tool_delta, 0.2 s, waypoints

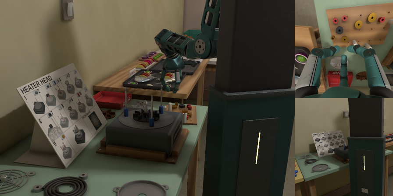R 119 417 1470, 0 100 -1, -66 -1 -75, 23, tips 0 -20 152, 17 10 152, -17 10 152. Base. Camera 517, 0 30 95, 100 -1 0

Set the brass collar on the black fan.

R494474513501499518501t500500500i500500500m500500500 B500500500
